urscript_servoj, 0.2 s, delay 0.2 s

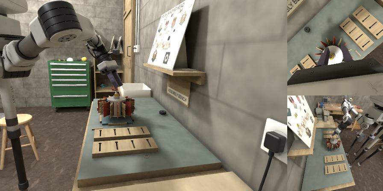R joints 48 111 -81 134 -97 95 114, 649 78 222, 47 -23 -85, -45 -89 0, 38. Torso joints 616. Base. Camera 632 -762 377, 17 96 -24, 99 -16 3
servoj([0.8394, 1.9361, -1.4072, 2.3410, -1.6993, 1.6510, 1.9866])
rq_move(167)
set_torso([0.616])
set_base([0.000, 0.000, 0.0000])

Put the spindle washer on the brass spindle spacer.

servoj([1.1096, 1.8966, -1.3167, 2.1778, -1.5609, 1.6820, 1.8063])
rq_move(160)
